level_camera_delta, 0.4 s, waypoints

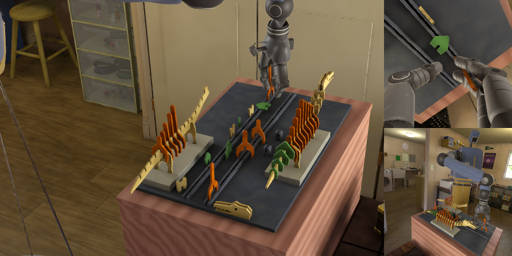R 202 856 1575, -2 100 8, -29 -9 95, 22, tips 0 -23 177, 15 22 178, -15 21 178. Base. Camera 927, -3 53 85, 100 5 0

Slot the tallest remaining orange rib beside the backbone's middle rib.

R494500499500521501499t500500500i500501501m500499500 B500500500
